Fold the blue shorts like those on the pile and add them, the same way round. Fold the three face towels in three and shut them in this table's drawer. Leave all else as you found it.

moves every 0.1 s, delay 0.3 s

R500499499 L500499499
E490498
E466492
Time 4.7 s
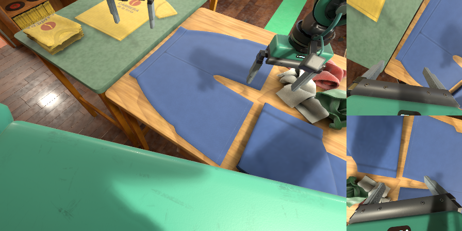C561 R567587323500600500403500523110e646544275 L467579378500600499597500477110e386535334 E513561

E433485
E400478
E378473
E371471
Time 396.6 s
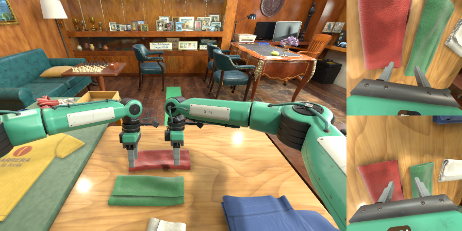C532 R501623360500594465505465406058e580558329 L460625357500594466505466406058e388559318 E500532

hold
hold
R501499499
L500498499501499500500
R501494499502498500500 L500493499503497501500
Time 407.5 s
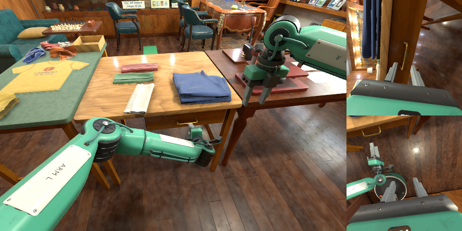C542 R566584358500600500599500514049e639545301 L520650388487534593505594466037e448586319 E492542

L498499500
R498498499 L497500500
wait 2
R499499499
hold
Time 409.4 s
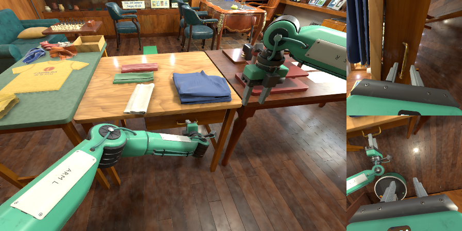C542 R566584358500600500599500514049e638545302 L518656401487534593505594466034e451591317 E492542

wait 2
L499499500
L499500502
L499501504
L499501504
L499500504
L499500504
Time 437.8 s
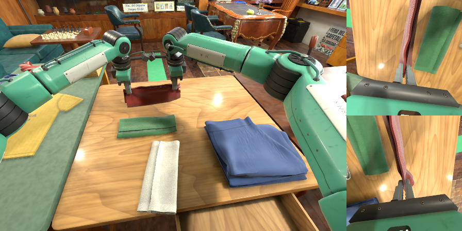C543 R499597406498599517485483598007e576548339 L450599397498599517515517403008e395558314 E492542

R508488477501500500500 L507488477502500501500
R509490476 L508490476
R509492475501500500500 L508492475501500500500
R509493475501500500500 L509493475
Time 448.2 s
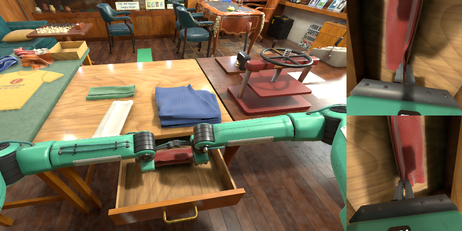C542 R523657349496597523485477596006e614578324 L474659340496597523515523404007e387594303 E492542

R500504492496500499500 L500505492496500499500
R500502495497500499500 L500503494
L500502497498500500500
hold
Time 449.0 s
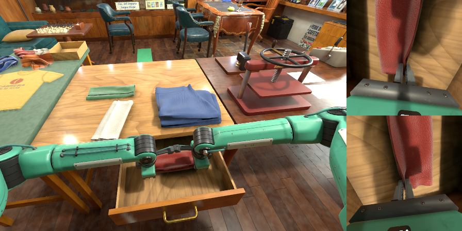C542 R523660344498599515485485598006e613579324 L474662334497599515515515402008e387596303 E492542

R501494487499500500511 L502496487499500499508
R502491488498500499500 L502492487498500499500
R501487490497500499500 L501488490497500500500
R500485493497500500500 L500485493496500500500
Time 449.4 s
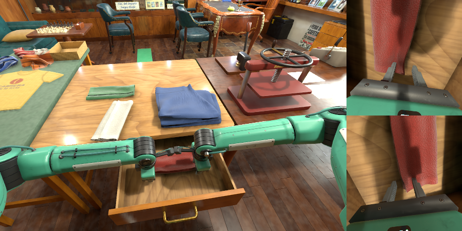C542 R524660339498599513485487598046e614579324 L475662330498599513515513402046e386597302 E492542

R500485495497500500500 L500484495497500499500
R500484496497500499500 L499484496497500499500
R500484497497500499500 L498484497
R500484498 L498484498498500500500
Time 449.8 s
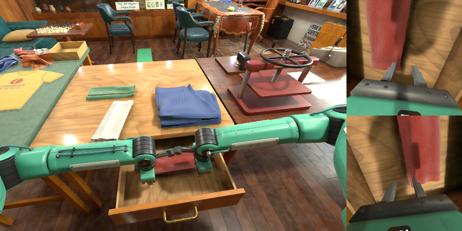C542 R524655336498600510485490598046e615576323 L475657327499600509515509402046e386595302 E492542

R500485498498500500497 L498485497498500500497
R499484498498500500497 L498485498498500500500
R499484499 L498484499
R499484500499500499500 L498484499498500500500e498489503
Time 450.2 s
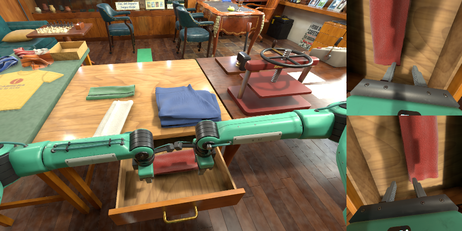C542 R525647335499600505485495599043e616573324 L474649326499600505515505401044e385592303 E492542

R499485500498500499500 L498484500
R499485501 L497484501498500500500
R499485502499500500500 L497485501
R499484502499500500500 L497485501499500499500
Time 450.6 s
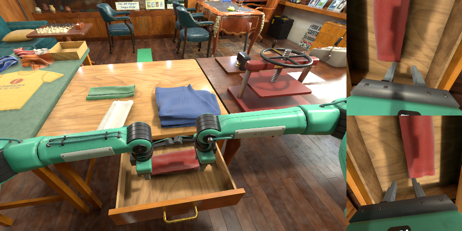C542 R524642335499600504485496599043e616570324 L474644326499600503515503401043e384588304 E492542

R498484502498500500500 L498485501499500499500
R499484502 L497484502499500500500
R499486502499500499500 L497485502499500500500
R499488502e496492503 L498488501
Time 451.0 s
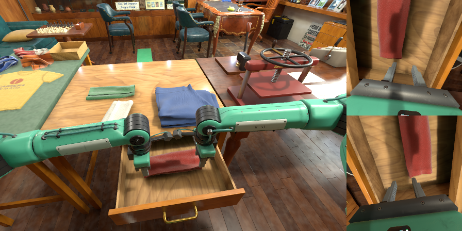C542 R524634337499600501484499599043e616567324 L473637327500600501515501401043e383585304 E492542

R499491502499500500500e497493502 L498491501499500500500
R500495500
R500497499
hold
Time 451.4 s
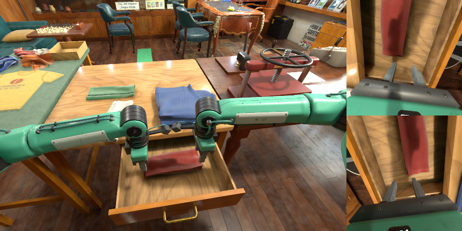C542 R524629338500600500484500599043e615563325 L472632328500600500515500401043e382582304 E492542

L500499499
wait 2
R499491500 L499490501
R498481503 L498481503
R495470508500501500500 L496471509
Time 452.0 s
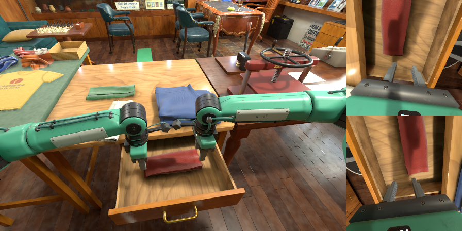C542 R524629338500600499484501599043e615563325 L472631328500600499515499401043e382582304 E492542

R493465514 L493466515499501500500
R490465521 L490465522
R488469525499501499500 L489469527
R486475529 L487474531499500499500
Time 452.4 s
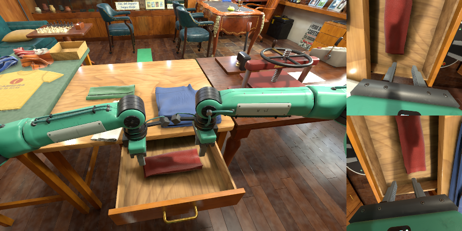C542 R522618341500600499485501599043e614558326 L470620332500600499515499401043e382576306 E492542

R485480533499500500500 L486479533e502485503
R485484535499500500500 L484483535499500500500
R485486537499500500500 L484486536499500500500
R484490538499500500500e471494512 L485490537499500500500
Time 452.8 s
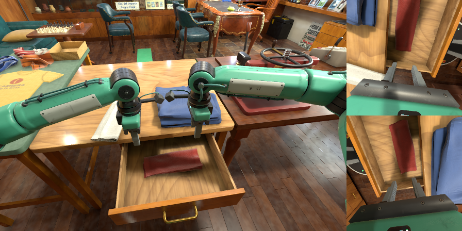C542 R517608352500600498486502599043e606554330 L465610344501600497514497401043e382569307 E492542

R483494538499500500500 L485492537499500500500
R484496538 L485495537499500500500
R484498538499500500500 L485497538
R484499538 L485497539500500500500
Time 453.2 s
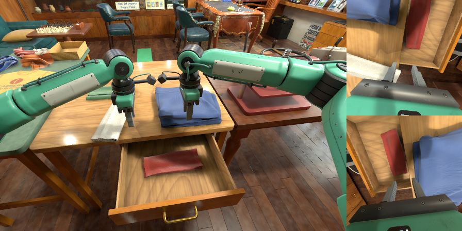C543 R509602370500600495486505599043e594551335 L458605362501600494514494401043e385566309 E492542

R484499538500500499500 L485497539500500500500
R484499539500500499500 L486498538500500500500e522490512
R484499537e454501507 L486499537500500500500
R487499530500500500500 L488498530
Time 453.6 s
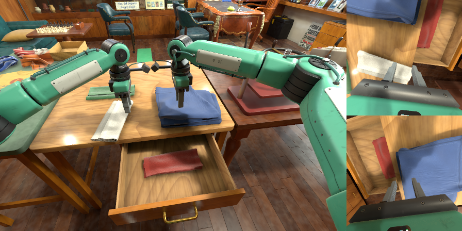C543 R502602387501600492486508599043e579551339 L451604379502600492514492401043e392564312 E492542

R491499521 L492498521500500501500
R496500510 L497500510
R500499503 L500499503
hold
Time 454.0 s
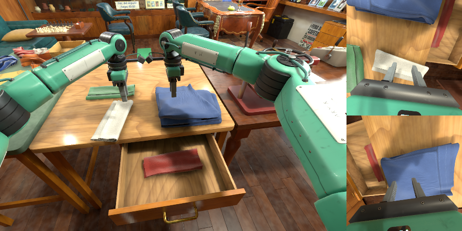C543 R496602400501600491486509599043e564552341 L446604392502600491514491401043e400560316 E492542

hold
hold
B504504500
B512510500
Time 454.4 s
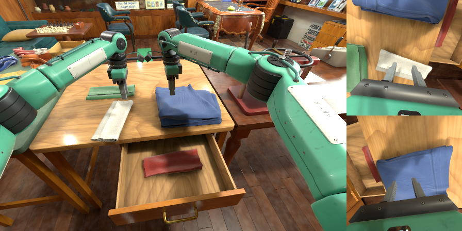C543 R496602402501600492486508599043e563551341 L446604393501600491514491401043e401559316 E492542

B521517500
B528524500
B535531500
B541536500
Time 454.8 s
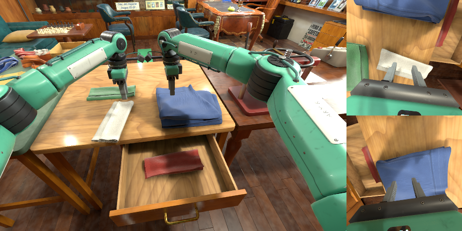C542 R496601402501600492486508599043e560552343 L446603394501600492514492401043e399560319 E492542

B545539500
B548542500
B551544500
B551544500
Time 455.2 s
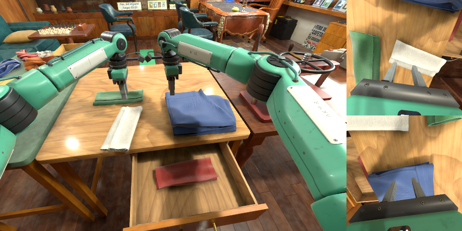C542 R496602402501600492486508599043e560552343 L446604393501600491514491401043e399559319 E492542

B549542501
B546540501
B542536500
B537532500
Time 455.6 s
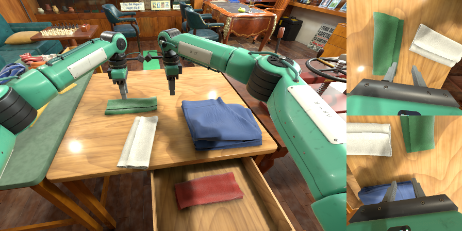C543 R496602402501600492486508599043e560551343 L446604393501600491514491401043e399559318 E492542

B530526500
B522519500
B514512500
hold
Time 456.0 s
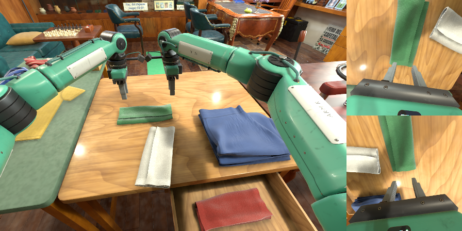C543 R496602401501600492486508599043e562551341 L446604393501600491514491401043e400559317 E492542

hold
hold
R499504499499500500500 L500503500499500500500
R496510499 L498510502
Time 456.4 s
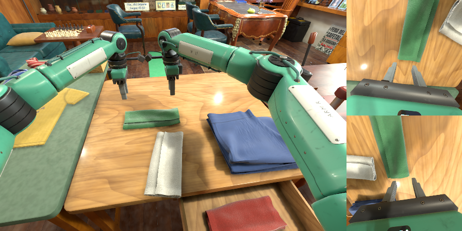C543 R496602401502600492486508599043e564551340 L446604393501600491514491401043e401559316 E492542

R494516498497500500500 L498516503498501500500
R494519498497500500497 L499518503497501499497
R495521497497500500500 L500521501497501499500
R496521497 L500522500
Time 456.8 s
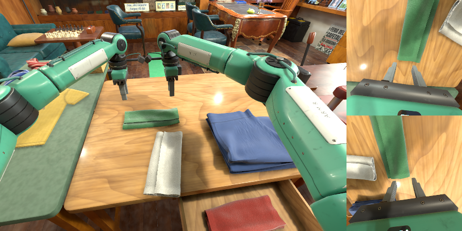C543 R495604401501600490486510599043e561554341 L446606394501599490514490401043e403561317 E492542

R497522498 L500522499
R497520498 L500521499
R498516498 L500517499
R499511498 L500512499
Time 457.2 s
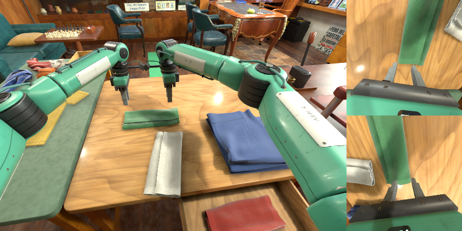C543 R493614401501599487486513598040e558559341 L446616395502599487513486402040e405566317 E492542

R499505498 L500506499
hold
hold
hold
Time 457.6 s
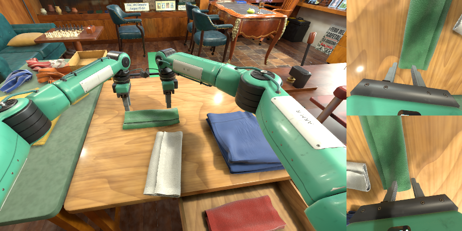C543 R492621401501599487486513598040e557562341 L445623395502599487513486402040e405569317 E492542

R501500498499500499500 L500500497499500500500
R501502498 L500502496
R500506498 L500505496
R500508498 L500507496500501500500
R501509498 L500509497
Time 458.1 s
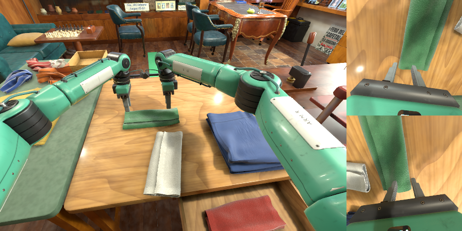C543 R492621400502599486486514598040e556562341 L445623394502599486513486402040e405570317 E492542

R501509498 L500509498
R501507498 L500507499
R500504499 L501504499e505499502
R500502499
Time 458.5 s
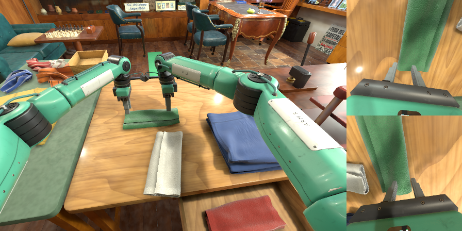C543 R492625400502599486486514598040e556564341 L445627393502599486512485402040e404572317 E492542

L500499499
hold
hold
hold
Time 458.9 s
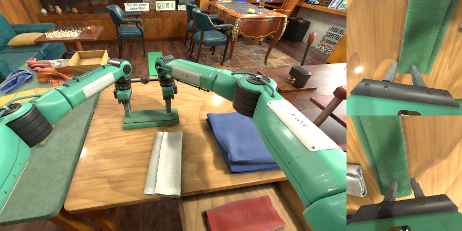C543 R492627400502599486486514598040e556565341 L445629394502599486512486402040e405572317 E492542

R501500499 L500500499
R501501498 L500502498
L500503498
R500501499 L500502498
R500501499 L501502498
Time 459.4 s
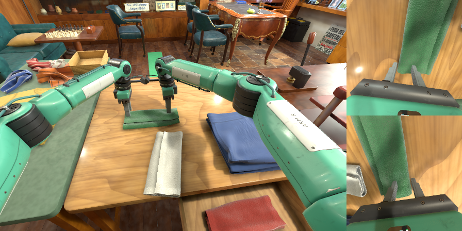C543 R492627400502599486486514598040e556565341 L445630394502599486512485402040e405572317 E492542

R500502498 L501502499
L500503499
L500503498
hold
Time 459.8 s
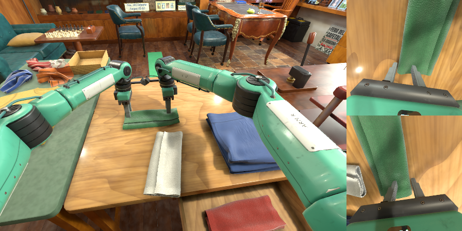C543 R492628400502599486486514598040e556565341 L445631393502599486512486402040e405573317 E492542

R500502499 L500502499
hold
R501502498500499500496 L501502498500500500496
R500502499 L500502499
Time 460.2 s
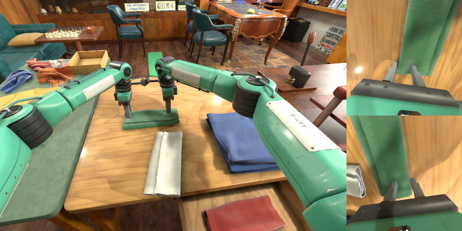C543 R492628400502599486486514598040e556566341 L445632394502599486512485402040e405573317 E492542

R500502501500500500496 L500502501500500500496
R500501502 L500502502
R500501502501500500496 L500503503501500501496
R500501502 L500503503
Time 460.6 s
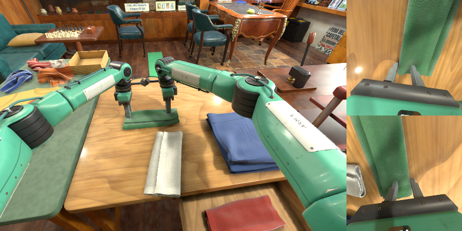C542 R492628401503599485486515598032e555566341 L445632394502599485512485402032e405573317 E492542

R500501502500500501496 L500503502501500500496
R500501503 L499503502
R500501503500500500496 L499504503500500500496
R499501502 L499503503
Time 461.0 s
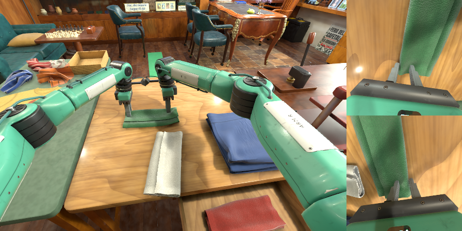C542 R492629402502599485486515598024e553566341 L445632395502599485512485402026e407573318 E492542

R500502502501500500496 L499503502501500500496
R500502502 L499504502
R500501502500500500496 L499504502501500500496
R500502501 L500503502
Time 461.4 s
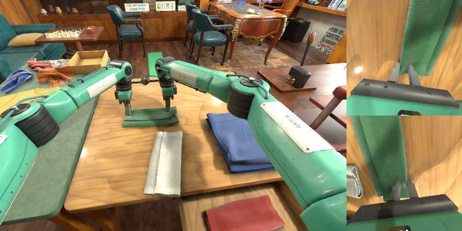C542 R491629403502599486486515598016e551567341 L445632396502599485512485402021e408573318 E492542

R500502500500500500497 L500503501501500501496
hold
R500502499501500500497 L500503500500499500496
hold
